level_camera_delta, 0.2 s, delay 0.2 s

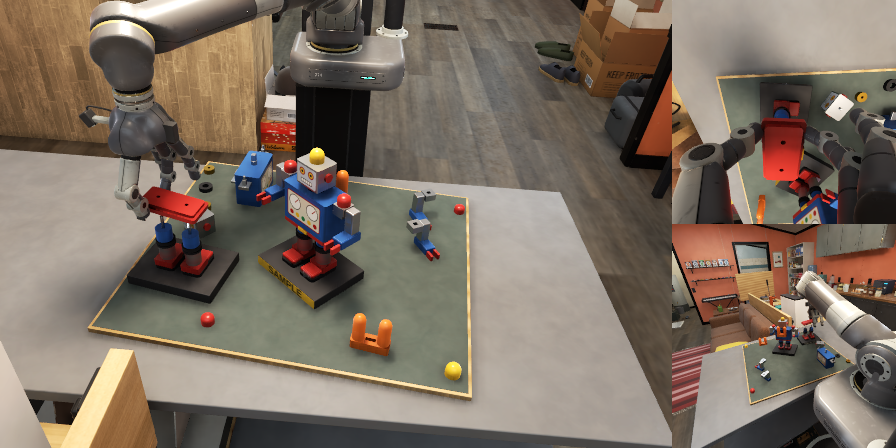R -294 563 804, 1 100 2, 27 -2 96, 52, tips 0 -39 176, 30 94 176, 0 36 178, -30 95 176. Base. Camera 752, 3 60 80, 100 -5 0

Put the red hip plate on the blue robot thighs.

R499512498499501501485t500515497i500500500m500477494r500500501 B500500500
